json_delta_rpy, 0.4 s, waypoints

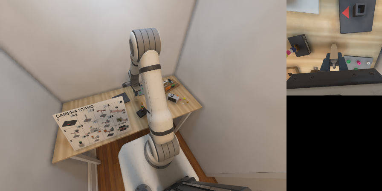R 548 -33 115, 1 0 -100, 99 15 1, 20. Base. Camera -4 121 774, 59 -25 -77, -38 -92 0

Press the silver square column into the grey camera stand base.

{"arm": {"position": {"x": -0.1, "y": 0.0, "z": 31.8}, "rotation": {"roll": 0.0, "pitch": -0.1, "yaw": 0.0}, "grip": 0.00}}
